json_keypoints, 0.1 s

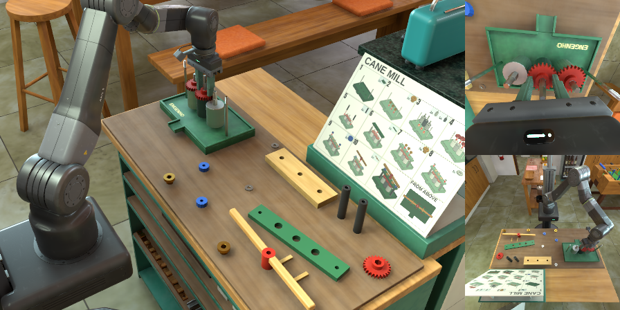R 612 270 136, 0 0 -100, -17 99 0, 39. Base. Camera -90 -961 1019, 43 65 -63, 84 -54 1
{"arm": {"points": [611.7, 270.6, 256.4, 616.9, 241.4, 136.5, 606.9, 299.6, 136.4]}, "base": [0.0, 0.0, 0.000]}

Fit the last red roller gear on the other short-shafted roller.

{"arm": {"points": [611.7, 270.3, 262.4, 616.9, 241.0, 142.5, 607.0, 299.3, 142.3]}, "base": [0.0, 0.1, 0.000]}
